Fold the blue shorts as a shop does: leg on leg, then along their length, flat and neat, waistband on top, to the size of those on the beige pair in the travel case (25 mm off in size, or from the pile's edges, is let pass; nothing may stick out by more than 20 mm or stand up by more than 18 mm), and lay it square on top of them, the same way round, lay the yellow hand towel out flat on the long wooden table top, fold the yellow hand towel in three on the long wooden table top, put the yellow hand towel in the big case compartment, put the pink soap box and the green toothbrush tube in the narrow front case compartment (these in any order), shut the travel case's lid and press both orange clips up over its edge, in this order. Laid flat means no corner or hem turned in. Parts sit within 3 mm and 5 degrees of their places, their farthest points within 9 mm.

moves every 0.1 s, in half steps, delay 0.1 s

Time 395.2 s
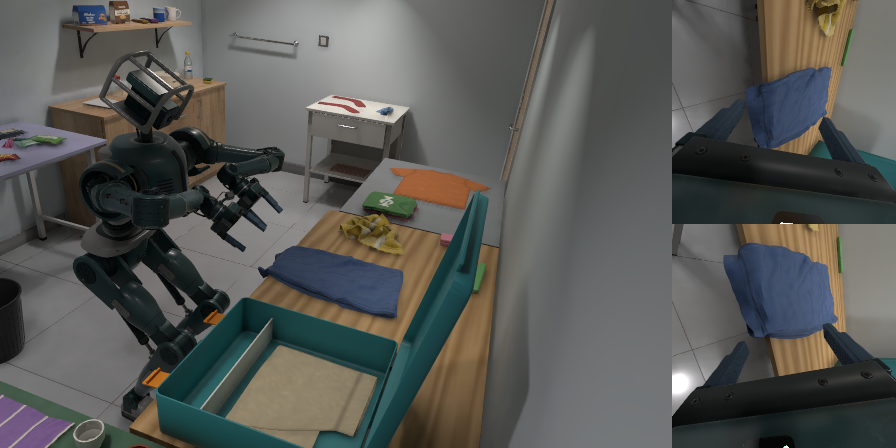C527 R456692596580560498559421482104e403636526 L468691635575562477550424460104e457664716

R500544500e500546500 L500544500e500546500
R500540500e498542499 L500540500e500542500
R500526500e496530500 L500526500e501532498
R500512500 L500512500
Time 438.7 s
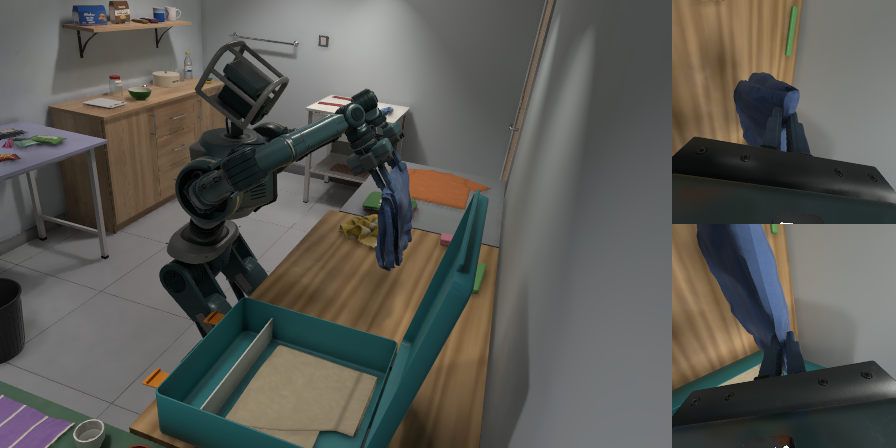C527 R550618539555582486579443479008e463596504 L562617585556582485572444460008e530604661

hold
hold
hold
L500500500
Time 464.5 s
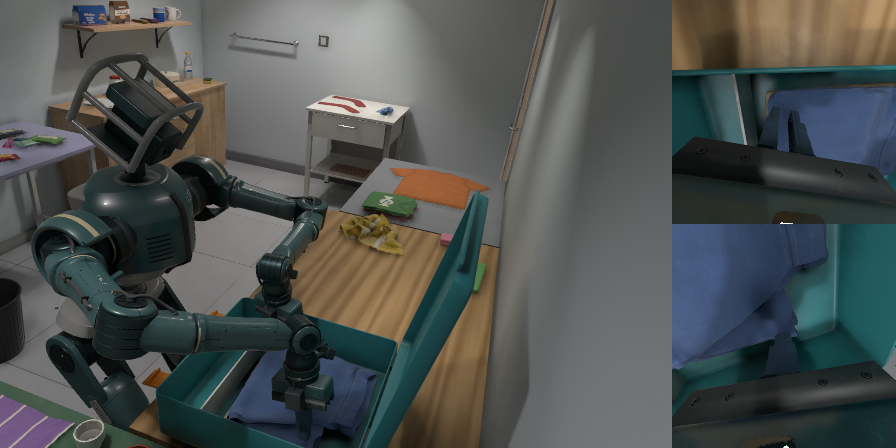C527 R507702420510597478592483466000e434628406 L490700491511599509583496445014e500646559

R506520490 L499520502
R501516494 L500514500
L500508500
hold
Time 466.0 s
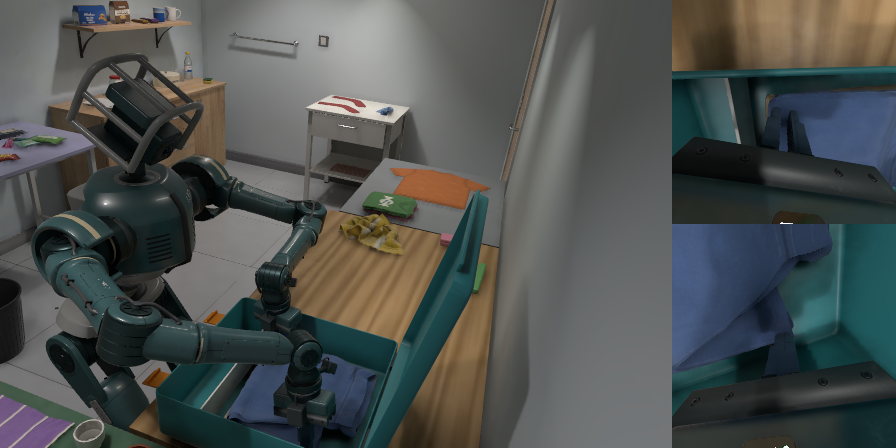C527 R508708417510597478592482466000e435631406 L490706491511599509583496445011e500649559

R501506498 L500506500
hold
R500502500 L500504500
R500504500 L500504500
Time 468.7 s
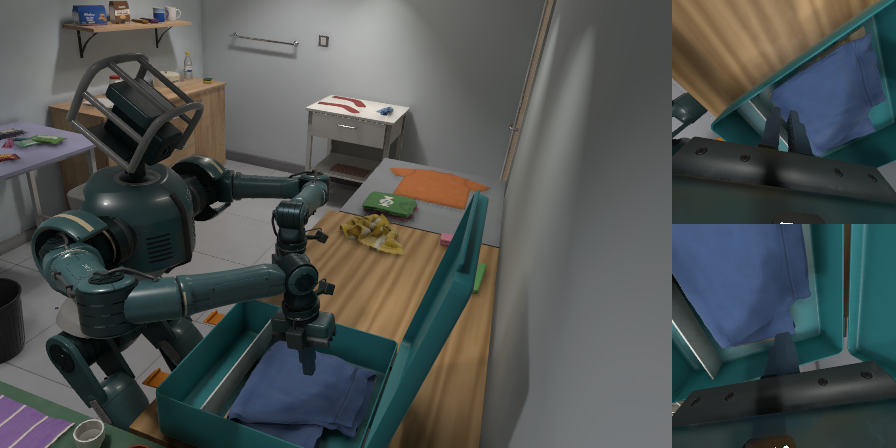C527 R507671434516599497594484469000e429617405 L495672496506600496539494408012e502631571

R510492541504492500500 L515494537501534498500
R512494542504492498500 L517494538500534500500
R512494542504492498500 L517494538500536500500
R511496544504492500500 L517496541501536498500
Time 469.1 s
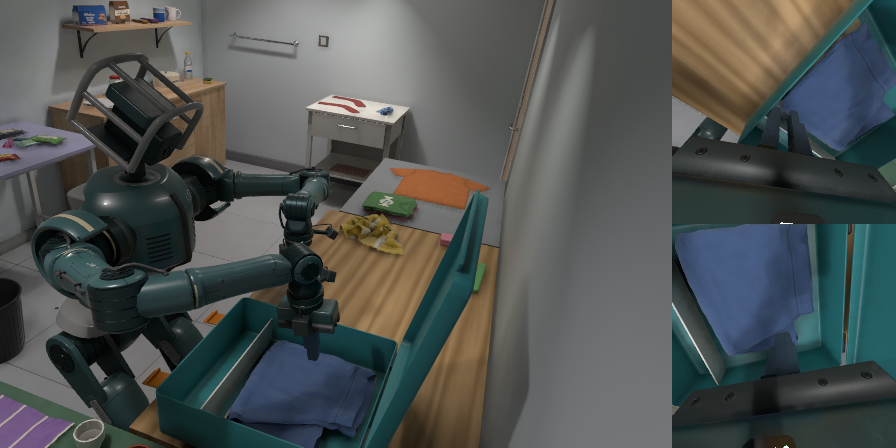C527 R508670443516599501595484474000e433616408 L498671504505600495515494401012e501632580

R512496545504492500500 L517498541501534498500
R512498545504492500500 L517498541500534500500
R513498543505492499510 L517498541500534500503
R513498543504494500506 L515500540501534498500
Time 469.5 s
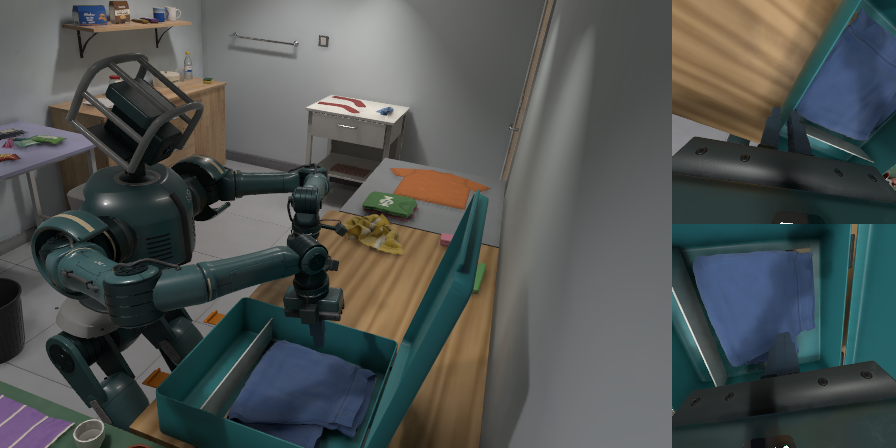C527 R511669452516599505597485479000e437616412 L502670512504600494490494401012e500633589

R513498543503494499508 L515500537499534497504
R513500543503492499500 L515500537499536497500
R513502543503492499508 L515502537500536496504
R513504543504492500500 L515502537500534496500
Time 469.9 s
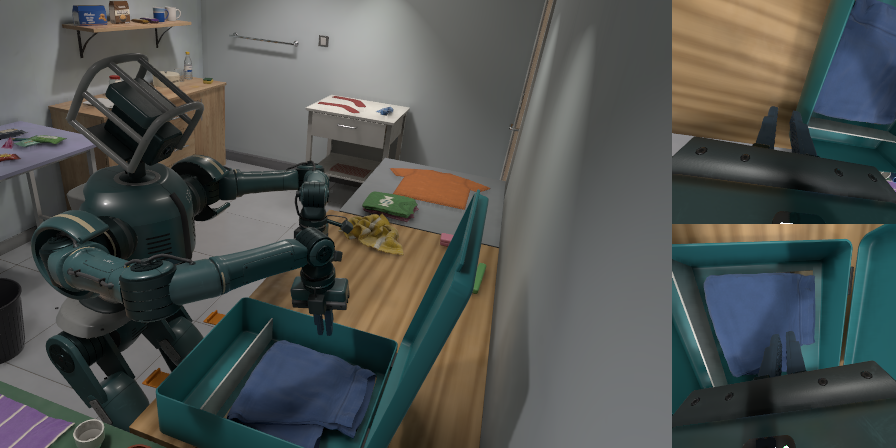C527 R514669461516598508597485483008e442617417 L505670520504600492465494406019e498634597

R513504543504492500507 L517504538500534496505
R515506544503492499500 L517504538500534496500
R515506544502494501506 L515506537500534496505
R515506544502494501500 L515506537499534495500
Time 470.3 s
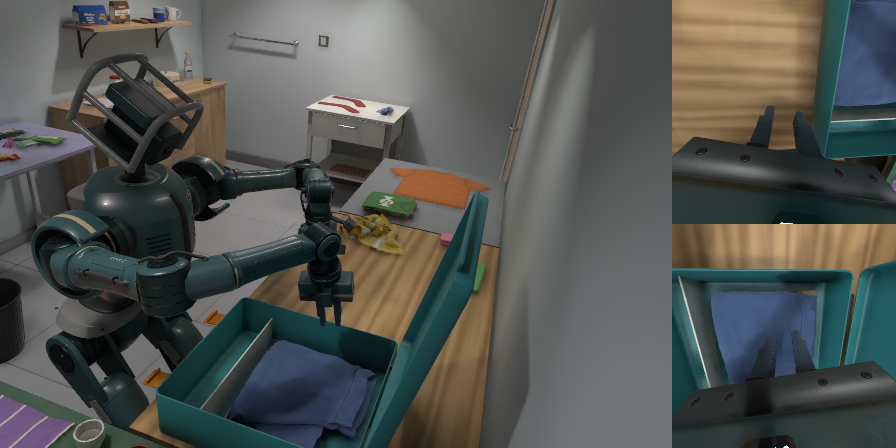C527 R517670470516598511598486489022e446618422 L508671528505600491443496418028e494635605

R517508545503492499506e519498535 L515508537499534495504
R517508545503492499500e519502535 L515508537500534496500
R517508545504494500507e520508536 L515510537500534496505
R517512545504494500500 L517510538500534496500
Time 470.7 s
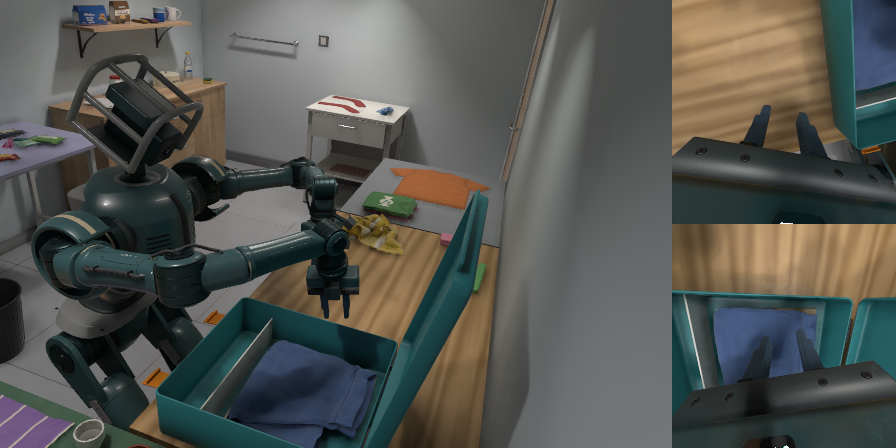C527 R520671480515598514599486493034e451619430 L511672536505599490424497435037e490637612

R517512545503492499503 L515510540500534496500
R514510539502494501500 L513508532500528496500
R511508528502496501500 L508508521499520497500
R506504513 L503504511
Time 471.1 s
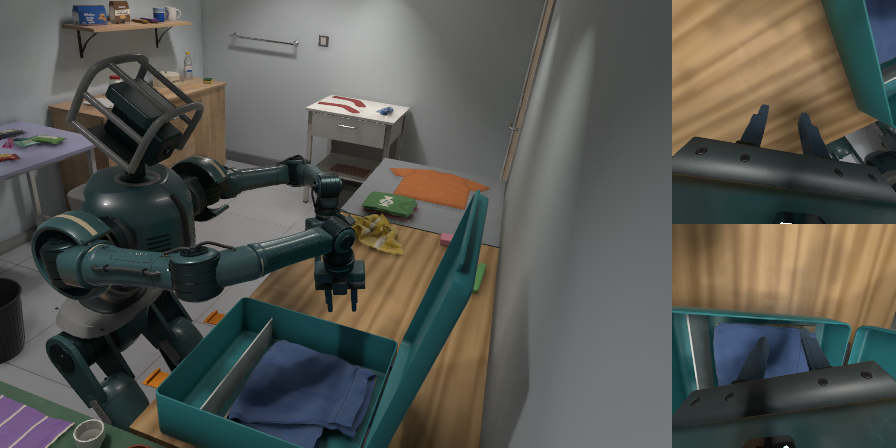C527 R524673489513598516599487498044e455621438 L514674544506599488411500454042e486638618

L501502505500504500503
L500500500
R500500500
hold
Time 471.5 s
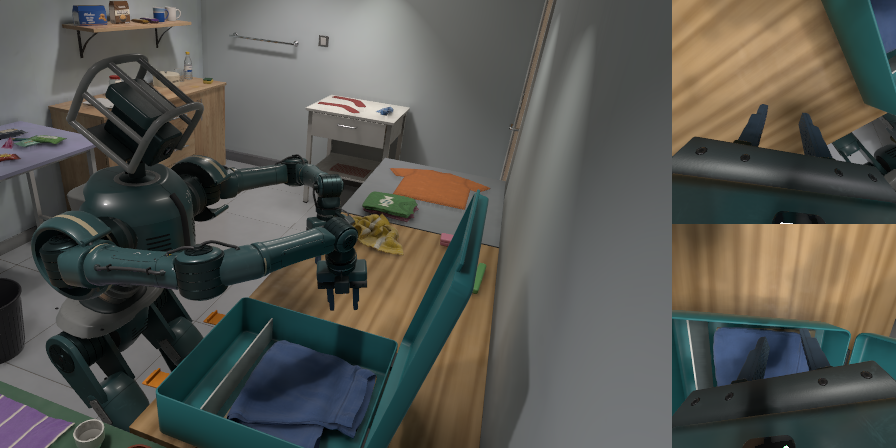C527 R525674491513598517599487499044e455622439 L515675545506599488409500459045e485638620

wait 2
B500502500
B500505500
B500507500
B500509500
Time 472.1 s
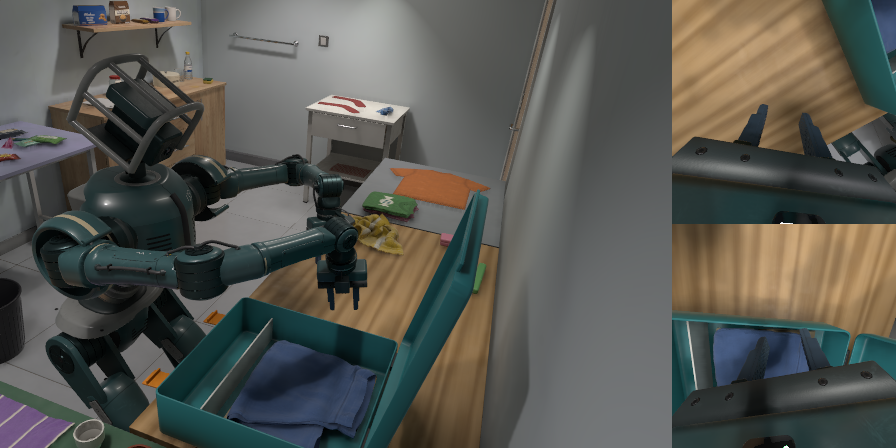C527 R525674491513598517599487498044e456622440 L515675546506599488409500458045e485638620

B500511500
B500514500
B499516500
B499518500
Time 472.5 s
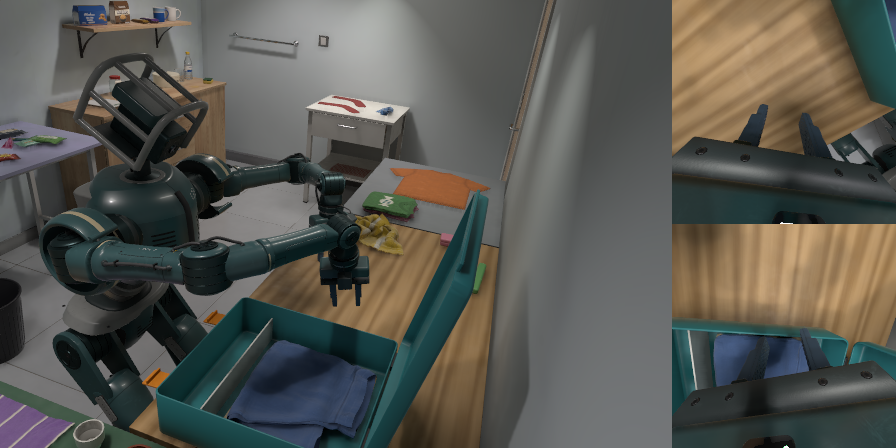C527 R527674496513598517599487499044e457622444 L517675550506599488409500458045e487638625

B499520500
B500522500
B500524500
B500526501
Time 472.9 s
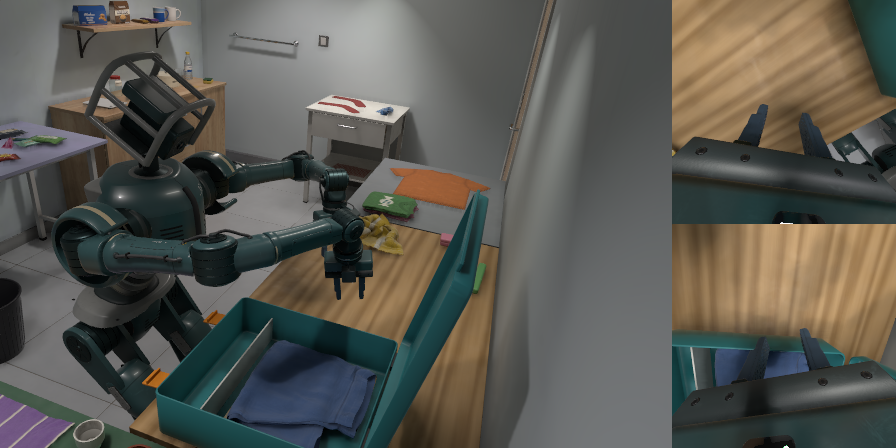C527 R529674503513598517599487498044e460622452 L519675558506599488409500458045e490638632

B499528501
B499529500
B499531500
B500532500
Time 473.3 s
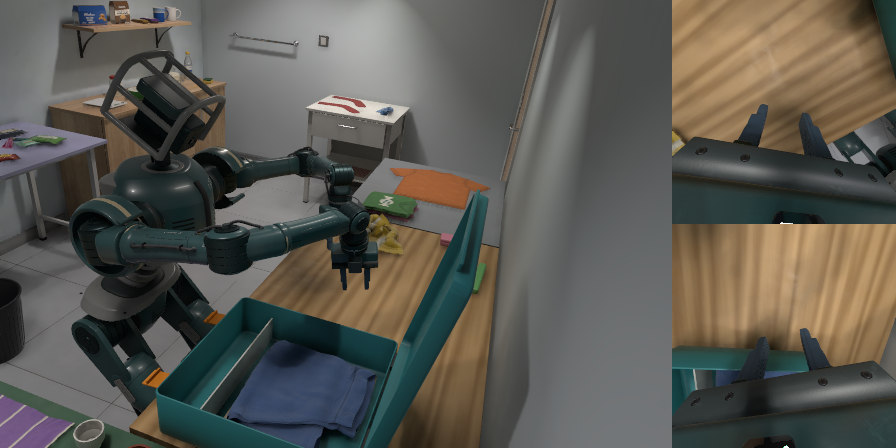C527 R533674515513598517599487499044e464622463 L523675569506599488409500458045e493638643

B499534500
B499535500
B499537500
B500538500
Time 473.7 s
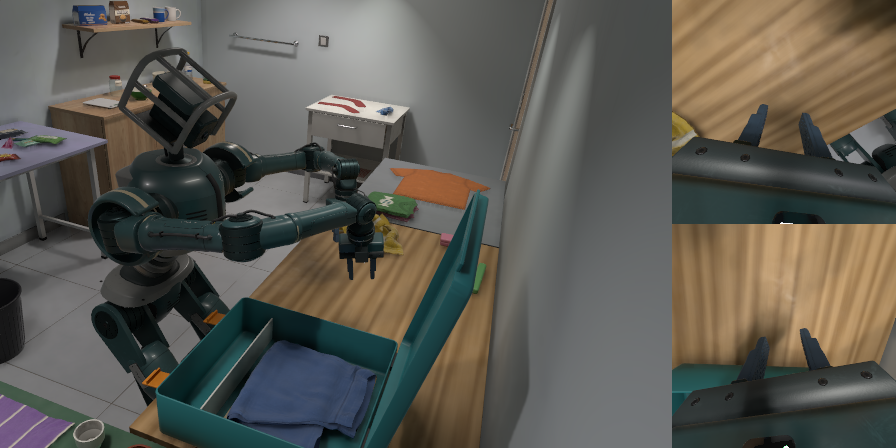C527 R538674528513598517599487499044e468622476 L528675582506599488409500458045e498638657

B499539500
B499540501
B499540501
B499541500
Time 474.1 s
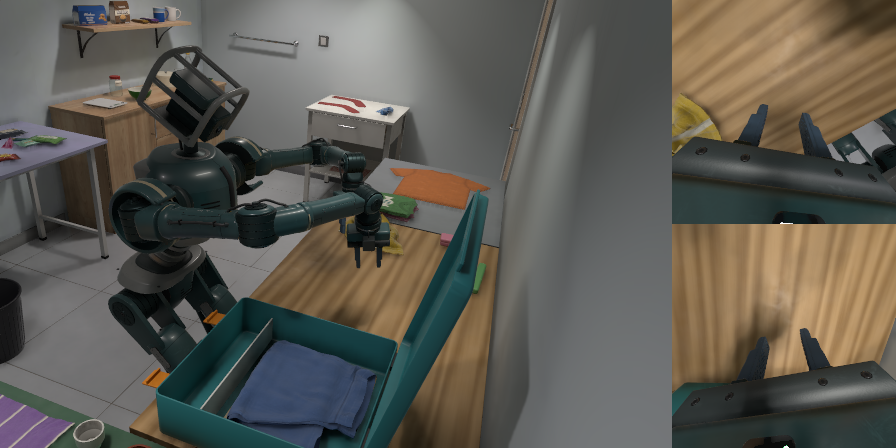C527 R543674541513598517599487499044e474622491 L533675595506599488409500458045e503638672

B499541500
B499542500
B499542500
B499542500
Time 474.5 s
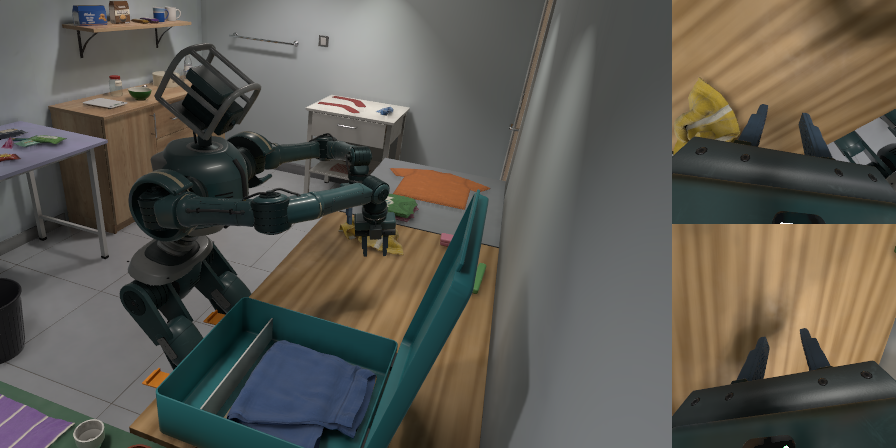C527 R549674559513598517599487499044e480622508 L539675614506599488409500458045e509638688

B499542500
B499542501
B500542501
B500542500
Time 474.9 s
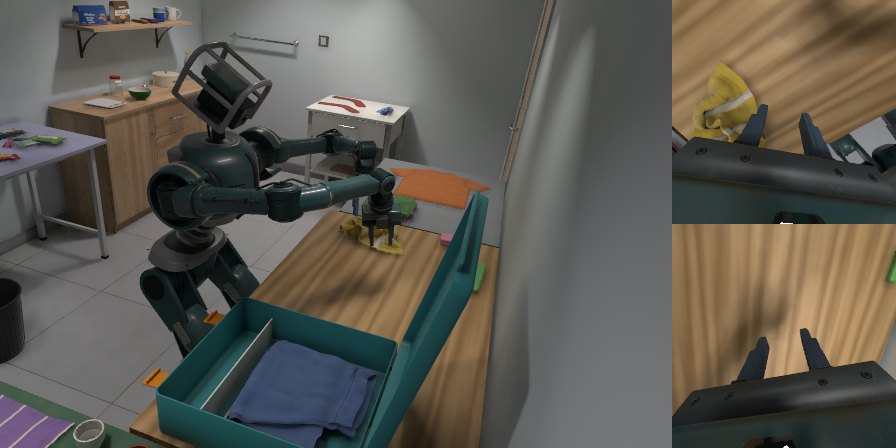C527 R555674576513598517599487499044e486622524 L545675630506599488409500458045e515638705

B499541500
B499540500
B499539500
B499539500
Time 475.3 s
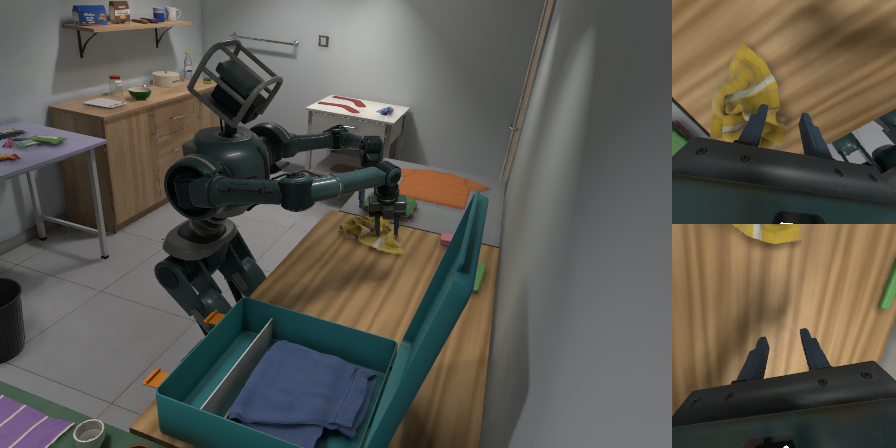C527 R560674591513598517599487499044e492622541 L550675645506599488409500458045e520638721

B499538500
B499536501
B499535500
B499534500
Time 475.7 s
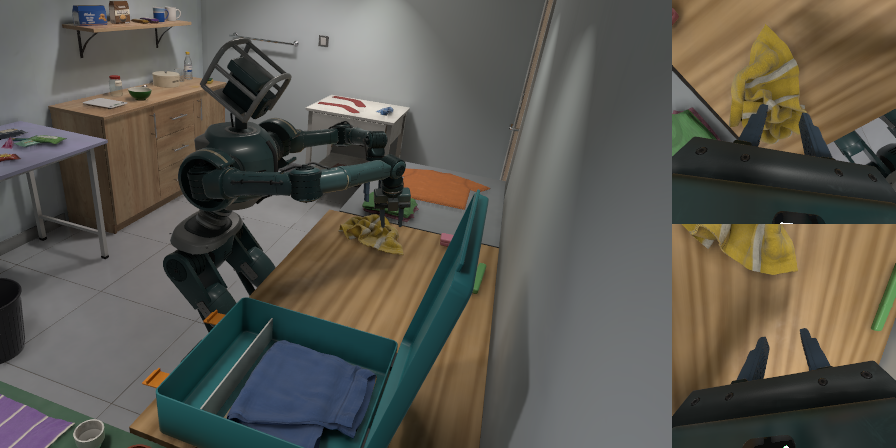C527 R566674608513598517599487499044e497622556 L556675662506599488409500458045e526638736

B500533500
B500531501
B500529500
B499527500
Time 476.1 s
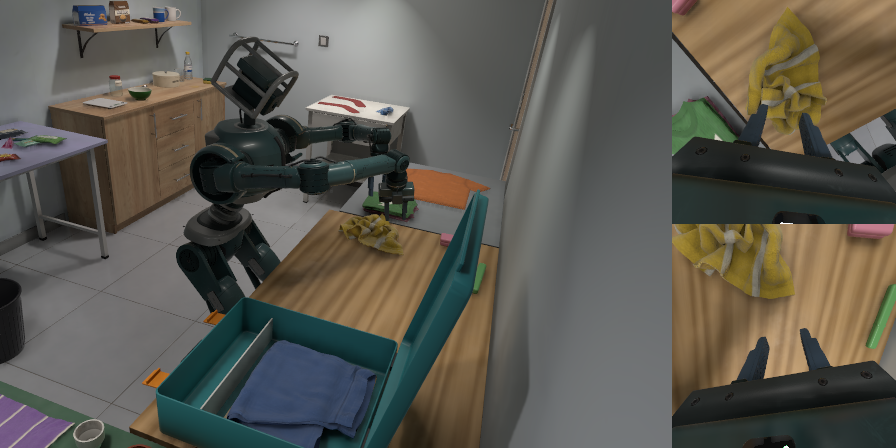C527 R571674621513598517599487499044e502622569 L560675675506599488409500458045e530638749

B499525500
B499523500
B500521500
B500520500
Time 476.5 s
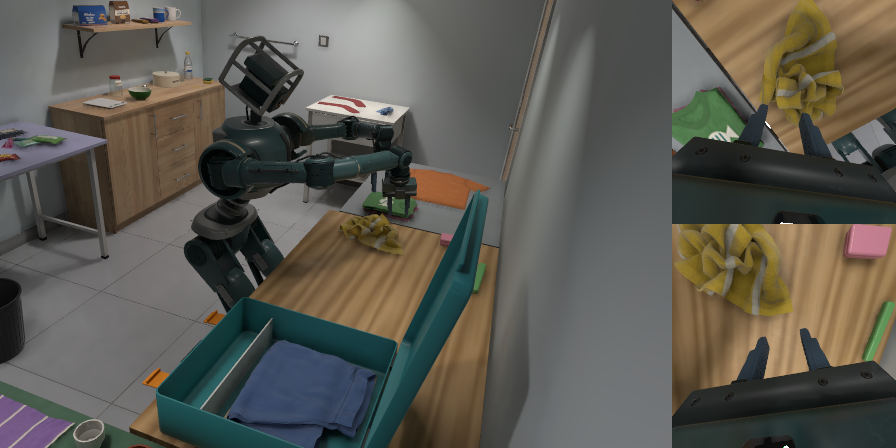C527 R574674631513598517599487499044e505622579 L564675685506599488409500458045e534638759

B500518500
B499515500
B499513500
B500511500
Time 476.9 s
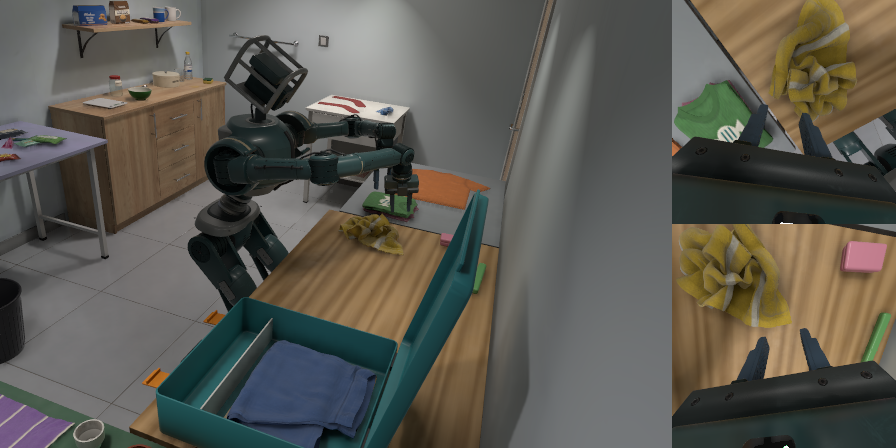C527 R577674638513598517599487499044e508622586 L566675692506599488409500458045e536638767

B500509500
B500506501
B500504500
hold
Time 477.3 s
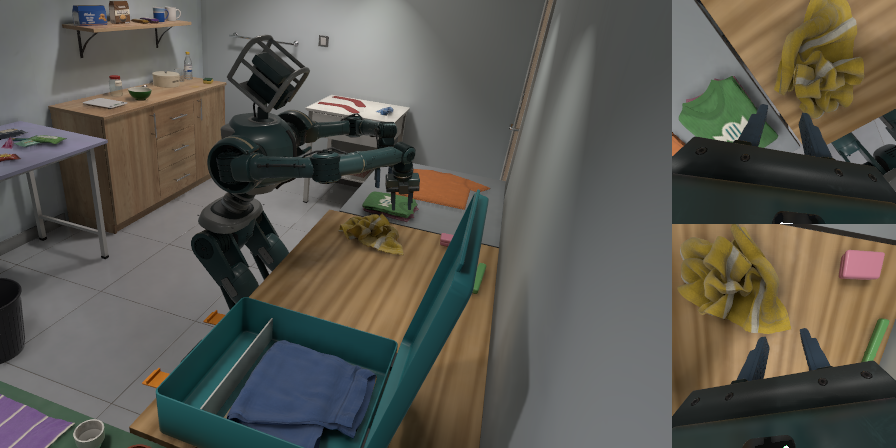C527 R578674642513598517599487499044e509622590 L568675696506599488409500458045e537638770

hold
hold
hold
hold
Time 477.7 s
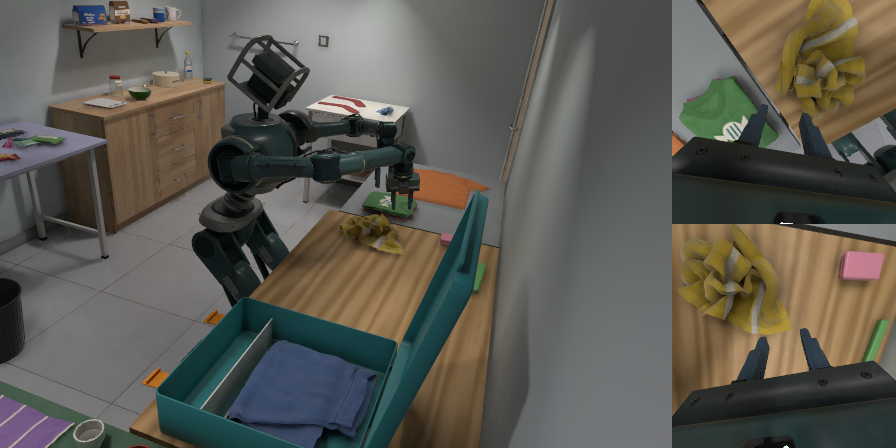C527 R578674642513598517599487499044e509622590 L568675696506599488409500458045e538638771

R503516499 L501510498499498502497
R505532499499500502497 L503522499500498504492
R511554497498502503500 L505538499500496504500
R515566498498502503500 L507546497499496506496
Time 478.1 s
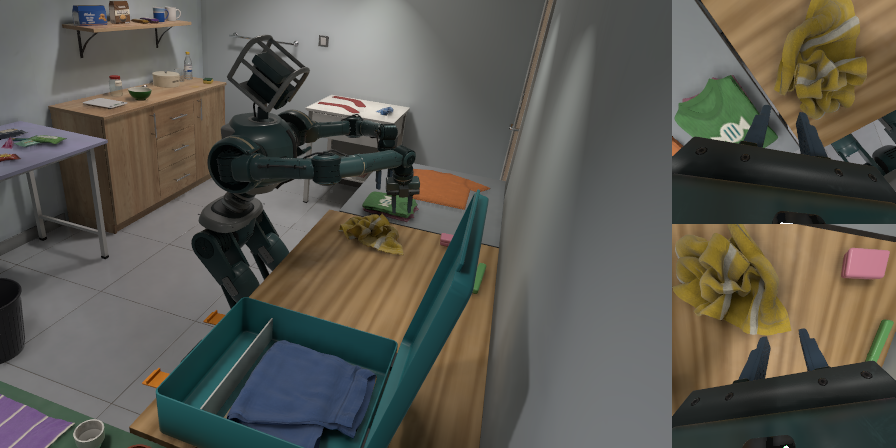C527 R579678642512598517599488499041e509623590 L568678696504599488410498457037e538639771

R514574497498502503500 L508550495498494508500
R514574497497502505500 L508550495498494508495
R514574497 L507550497499494506500
R513572498498502503497 L507548497499496506500
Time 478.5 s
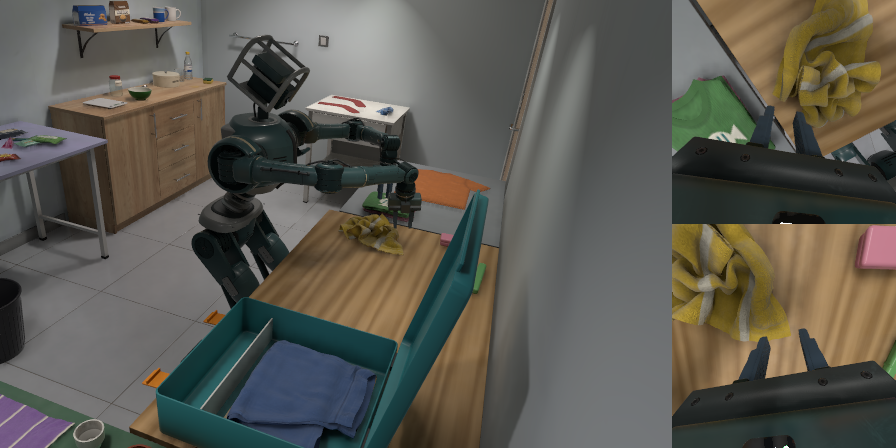C527 R582693641509598515600491498041e512631595 L570688695499599486412493453028e538642770

R511560497498502503500 L505540496499496506500
R510542499 L504530498
R505522499 L503516499
L500504500500500500497
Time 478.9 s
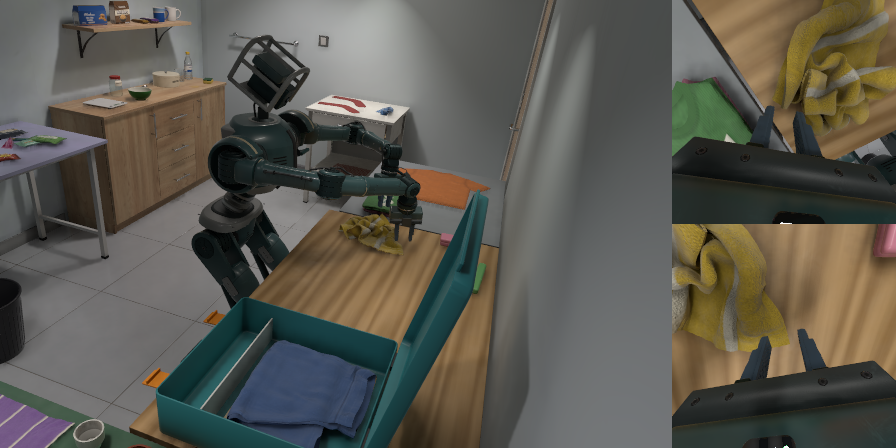C527 R584705641507599514600493497038e513639600 L571696695496599486413490451028e538646769

hold
hold
L500500500
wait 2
R499504497498500503500 L503504499498500508500
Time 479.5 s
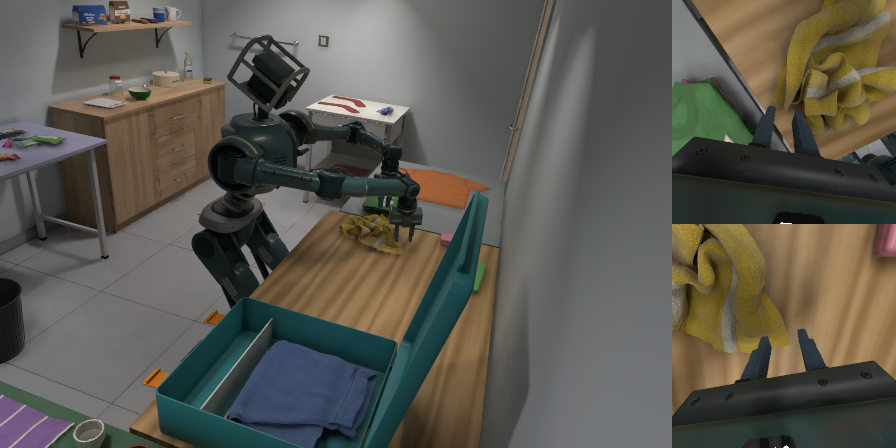C527 R584705641508599514600493497038e513639600 L571696695496599486413490451025e538646769

R497510493497498505496 L504508500496500514500
R497516489493498507500 L506514501494498525500
R498520487492498509497 L506516501493498531500
R497520489491498511500 L504518498492500533500
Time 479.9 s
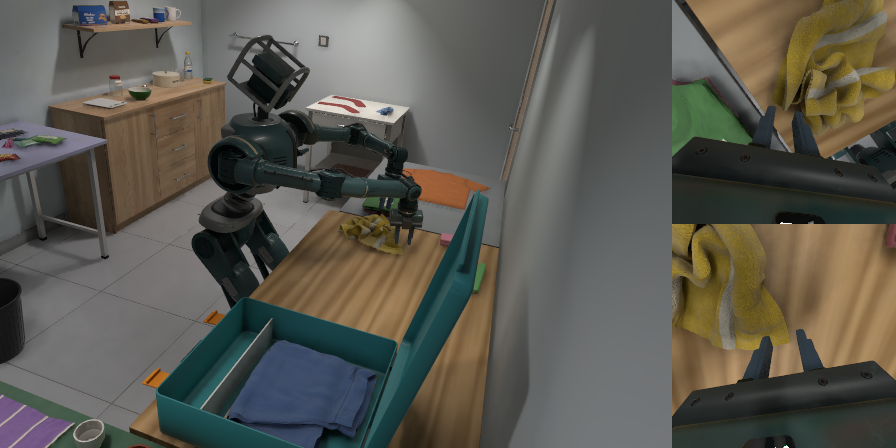C527 R583707639503599510600497498031e513640603 L572698695484597483416477451025e539647768

R496518491491498511500 L501518498493500531500
R496518495493500507500 L499518497495500523500
R497518498 L498520499496500514500
R498516496499500502500 L495522497
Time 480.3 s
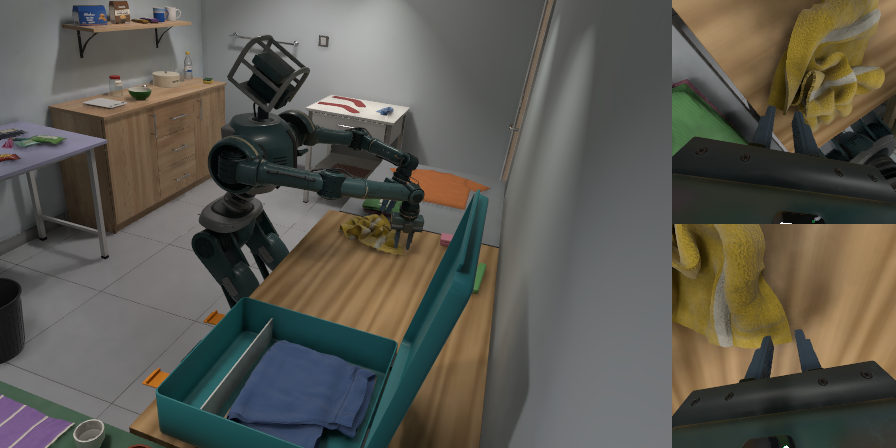C527 R583711638497600505600503499031e514643611 L572702694465591478422459453025e541650763

R499516497 L493520496
R500516500 L491520495
R500516500 L490520494
R501512498 L490518494
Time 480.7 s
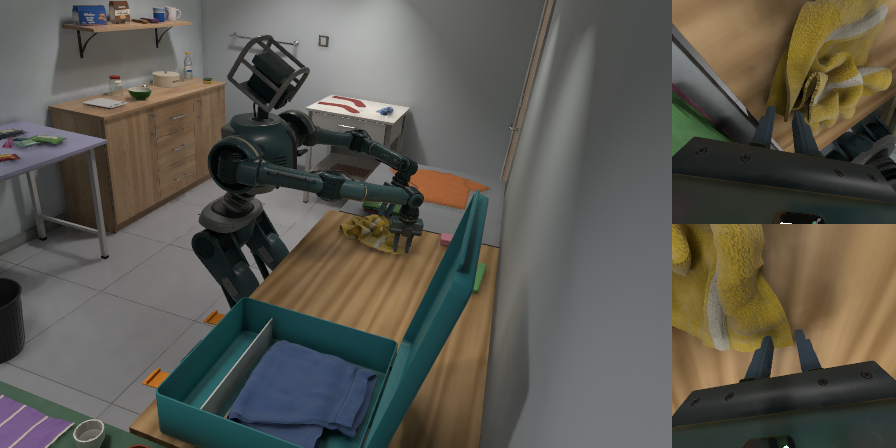C527 R583714637496600505600504499031e514645613 L571706693464590477423457453025e541652763

R500508500 L491512495
R500504500 L494506499
hold
hold
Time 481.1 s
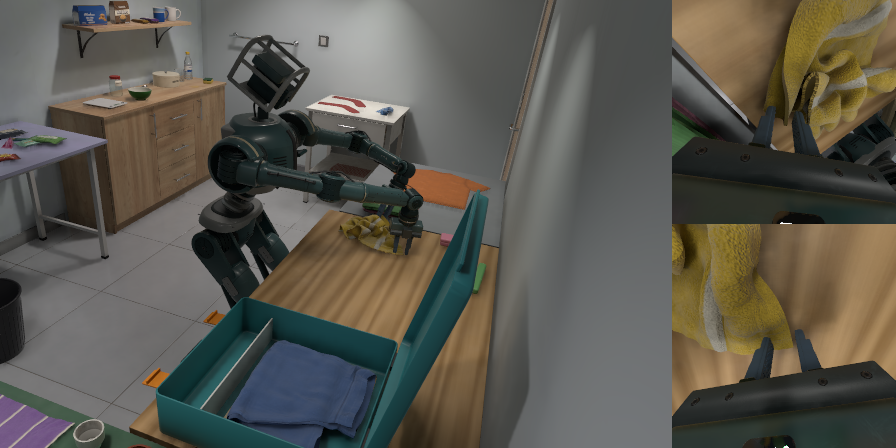C527 R583716637496600505600504499031e514646613 L569708693464591478423458453025e541653763

hold
L501502498500500500497
L499504497500500500495
L499506497
L499506497
hold
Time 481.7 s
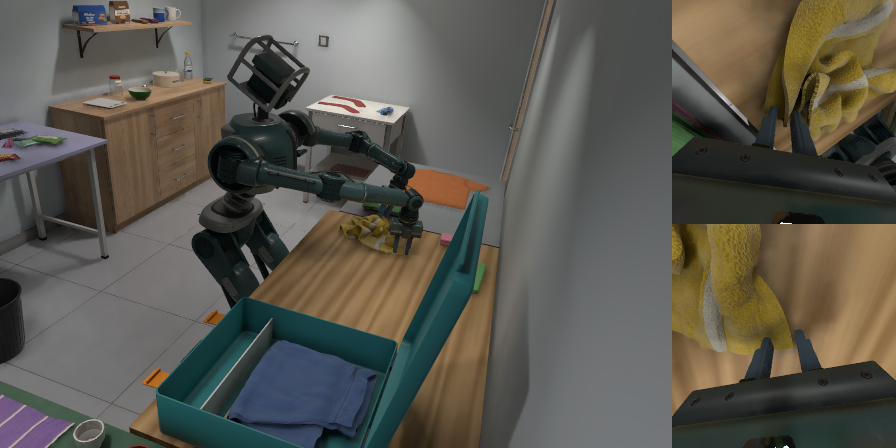C527 R583716637496600505600504499031e514647613 L569709692464591478423458453020e541653763

hold
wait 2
L500500500500500500489
hold
hold
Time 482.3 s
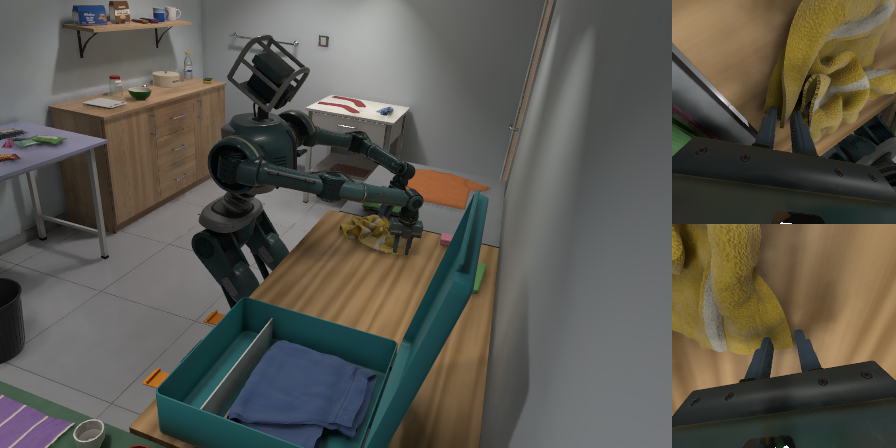C527 R583716637496600505600504499031e514647613 L569709692464591478423458453017e541653762

hold
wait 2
L500500500500500500495
hold
hold
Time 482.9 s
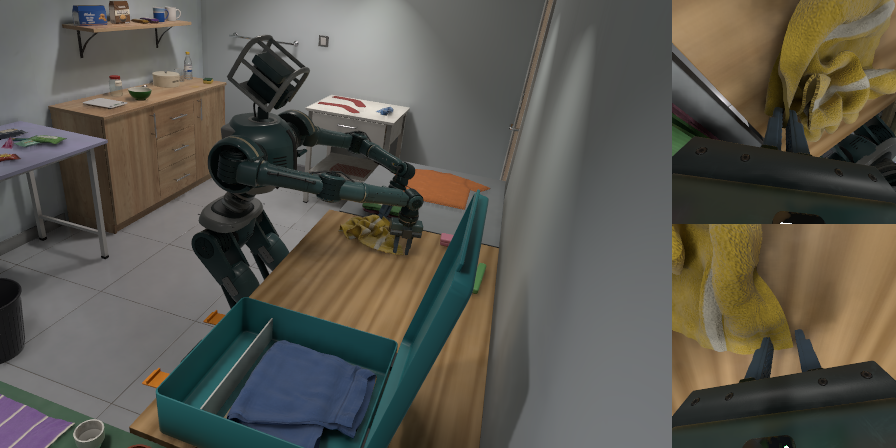C527 R583716637496600505600504499031e514647613 L569709692464591478423458453004e541653762

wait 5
R500502500
R500504500
R500506500
hold
R500506500
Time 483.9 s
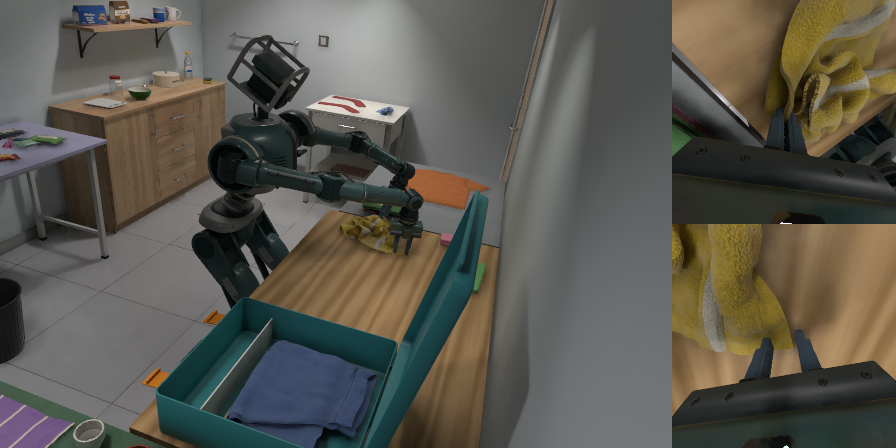C527 R583716637496600505600504499031e514647613 L569709692464591478423458453003e541653762

hold
R500506500500500500495
hold
R500506500
R500506500500500500497
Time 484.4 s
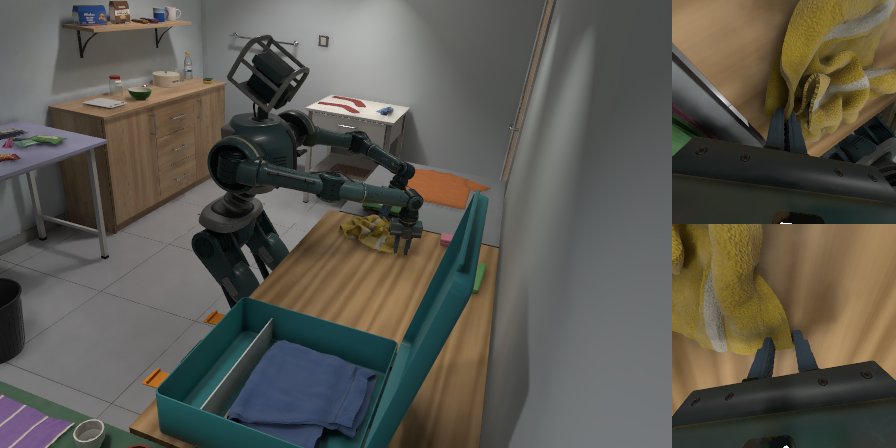C527 R582716637496600505600504499027e514647614 L568709692464591478423458453003e541653762

hold
hold
R500506500501500498496
hold
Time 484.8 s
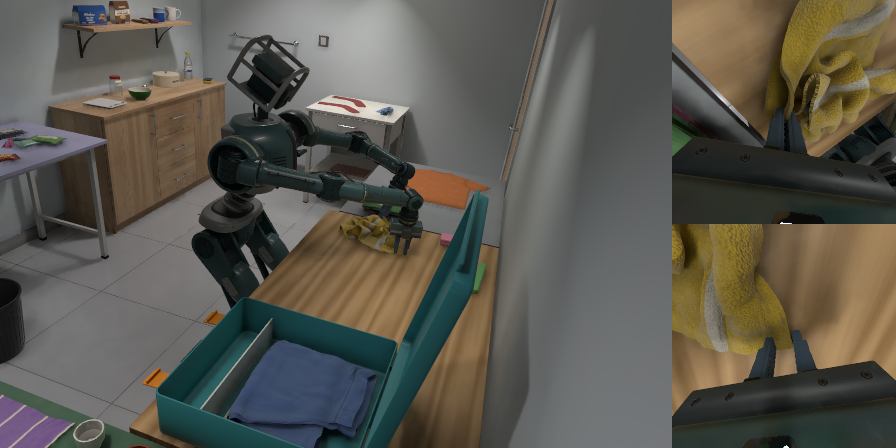C527 R582716637496600505600504499024e514647614 L569709692464591478423458453003e541653762

hold
hold
R500508500498500499493
hold
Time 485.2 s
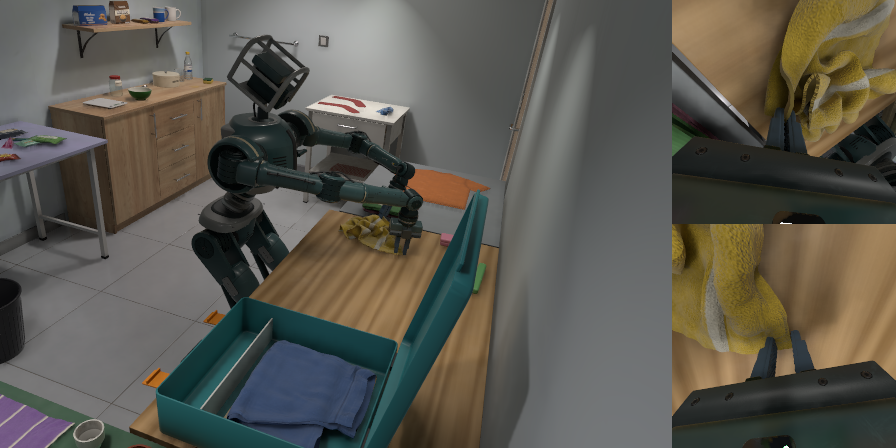C527 R582716637496600506600504499021e514647612 L569709692464591478423458453003e541653762

R500506500500500500500
hold
R500506500500500500494
hold
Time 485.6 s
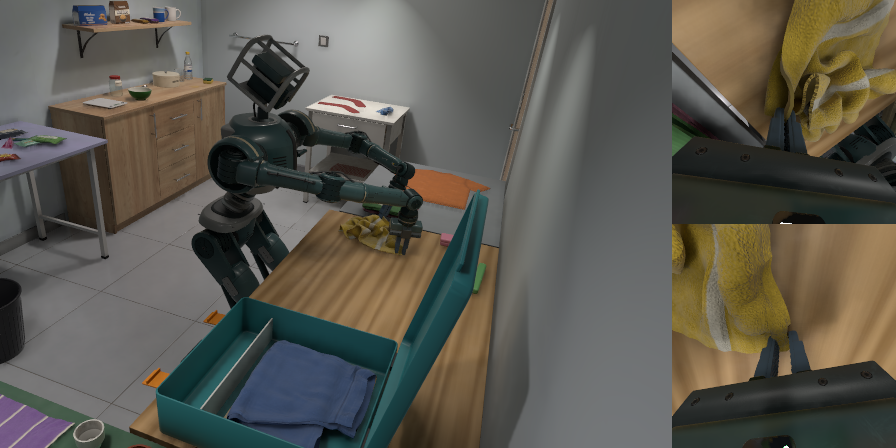C527 R582716637496600505600504499016e514646612 L569709692464591478423458453003e541653762

R498508499
hold
R500506500500500500497
hold
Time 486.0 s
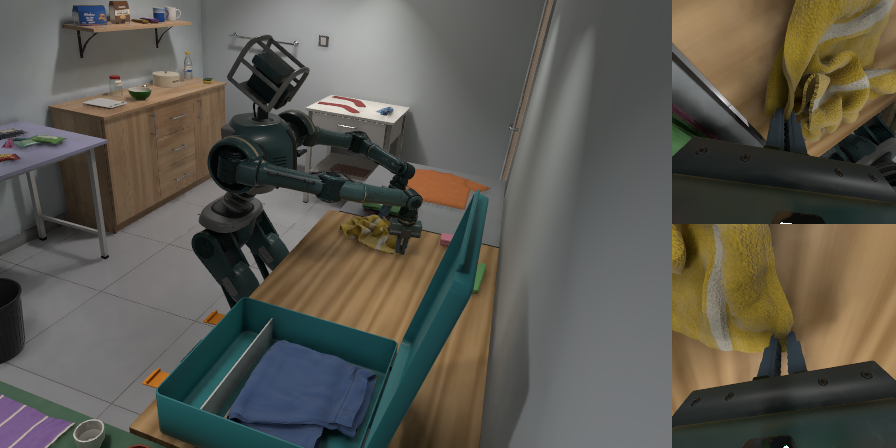C527 R582716637497600505600503499010e514646611 L569709692464591478423458453003e541653762

R500506500
hold
hold
R497506501
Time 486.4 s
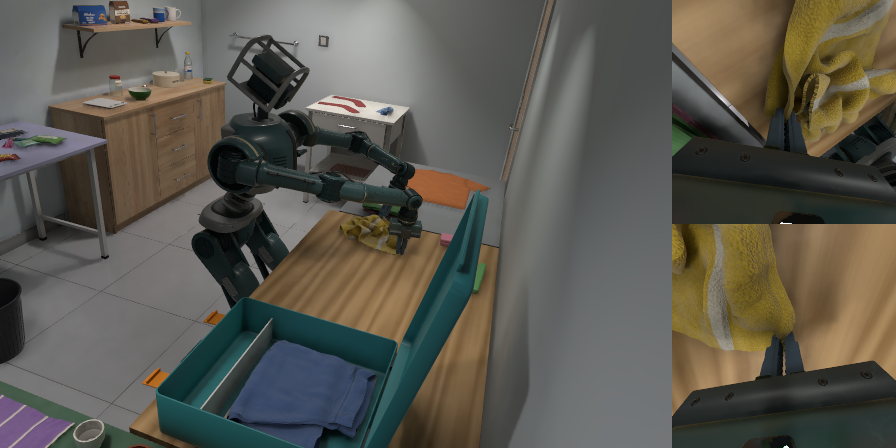C527 R582716637497600505600504499006e514646611 L569709692464591478423458453003e541653762

hold
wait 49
R497508501
hold
hold
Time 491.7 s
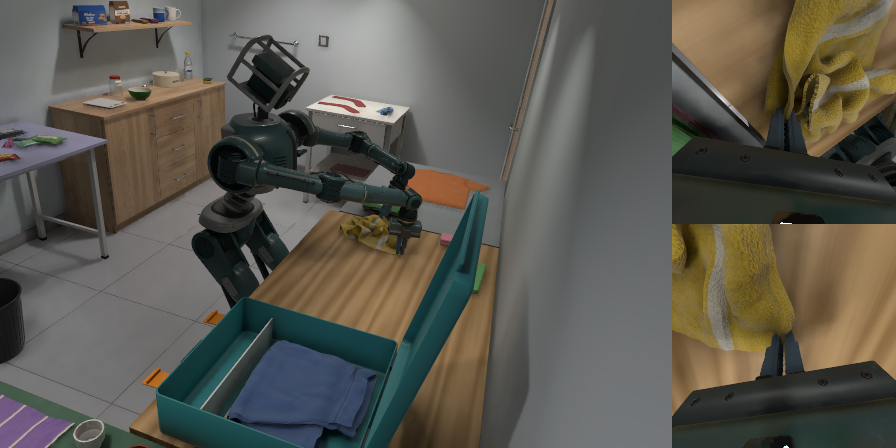C527 R582716637497600505600503499005e514646611 L569709692464591478423458453003e541653762

hold
R497494501501498498500 L500490500502502497500
R497478501 L499478502504506490500
R497458498501496494500 L497462501504508482500
R495444497501496491500 L496452502505510477500
